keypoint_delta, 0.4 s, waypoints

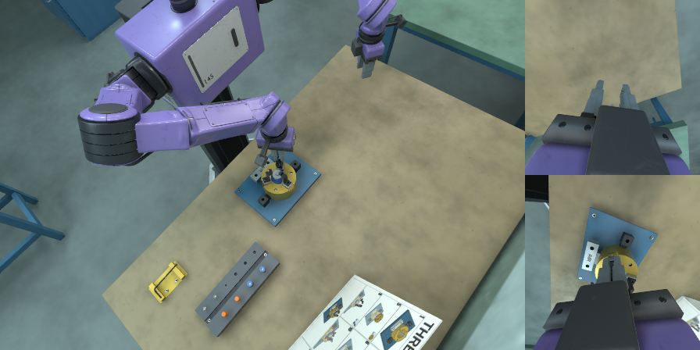R -69 784 423, 1 100 0, 98 0 -21, 7. L 201 766 694, 0 100 1, -19 0 98, 32. Base. Camera 898, -14 90 42, 99 15 0

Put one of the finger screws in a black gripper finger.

R500510500507500499493500501 L500500499500500501499500501 B499500500
